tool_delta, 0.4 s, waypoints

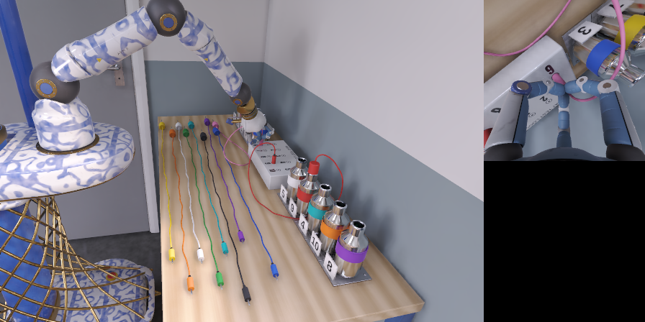R 104 474 1091, 37 80 47, 57 -60 57, 1, tips 0 -7 131, 9 4 133, -9 4 133. Base. Camera 559, 3 47 88, 100 -6 0

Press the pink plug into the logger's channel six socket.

R500502498500500500499t500495501i500501498m499501498 B499500500
